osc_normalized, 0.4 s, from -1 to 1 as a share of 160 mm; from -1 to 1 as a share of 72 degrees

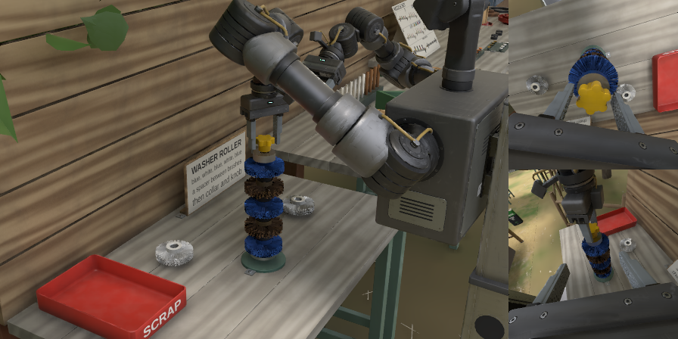R 461 -87 420, 8 84 -53, 100 -9 0, 80. L 476 78 342, 0 0 -100, 41 91 0, 60. Camera -326 1299 914, 51 -76 -41, -83 -56 0

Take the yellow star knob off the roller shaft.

[0.000, 0.000, 0.000, 0.000, 0.000, 0.000, -0.45, 0.000, 0.000, 0.003, -0.001, 0.001, -0.511, -0.09]
